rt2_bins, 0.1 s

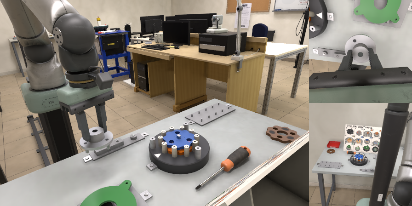R 613 3 134, 0 0 -100, 24 -97 0, 37. Base. Camera 1055 -118 389, -76 51 -40, 58 81 -6

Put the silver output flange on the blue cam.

0 134 149 128 128 128 123 194 128 128 128
